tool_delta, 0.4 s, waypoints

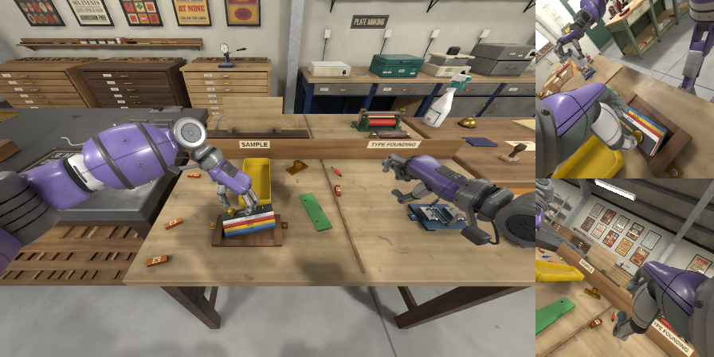R 306 311 335, -26 79 56, -33 -61 72, 28, tips 16 17 107, 16 76 108, 6 43 74, -10 40 66. L -84 392 320, -1 100 0, -96 -1 27, 48, tips 15 -15 125, 24 -78 126, 6 -78 126, -10 -40 66. Base. Head 0 42. Camera 1364, 0 67 74, 100 0 0

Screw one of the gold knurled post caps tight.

R500500500500500500501t500500500i500500500m500500500r500500499 L488483496500500411500t500500500i500500500m500500500r499500500 B500500500
